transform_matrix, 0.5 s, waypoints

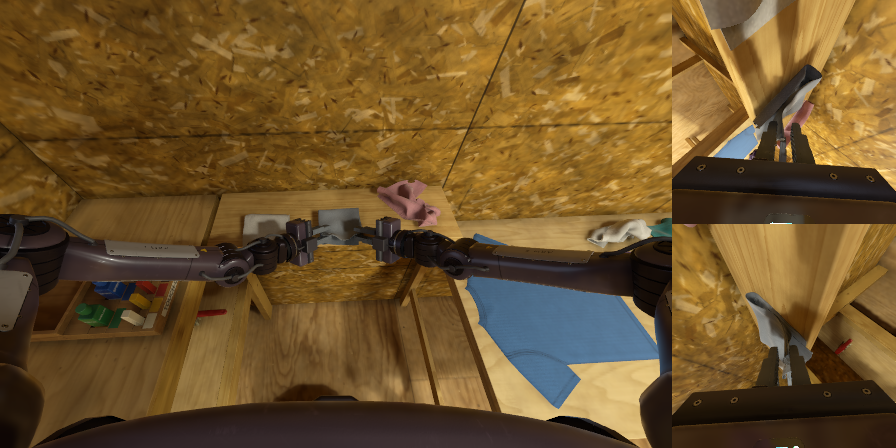R 575 -66 1031, 54 73 -43, -58 -5 -81, 14. L 571 28 1040, 62 -66 -42, 59 4 81, 18. Base. Head 0 52. Camera 133 0 1635, 62 0 -79, 0 -100 0
right matrix: 0.608 -0.585 0.537 0.575 -0.687 -0.048 0.725 -0.066 -0.398 -0.810 -0.431 1.031; gripper: 0.014
left matrix: 0.517 0.585 0.625 0.571 0.751 0.041 -0.659 0.028 -0.412 0.810 -0.418 1.040; gripper: 0.018
base: 0.000 0.000 0.000
head: 0.000 0.900

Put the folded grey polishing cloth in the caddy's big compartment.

right matrix: 0.608 -0.584 0.538 0.551 -0.687 -0.047 0.725 -0.097 -0.398 -0.810 -0.430 1.050
left matrix: 0.518 0.585 0.624 0.540 0.750 0.040 -0.660 0.061 -0.411 0.810 -0.418 1.064; gripper: 0.020
head: -0.001 0.900
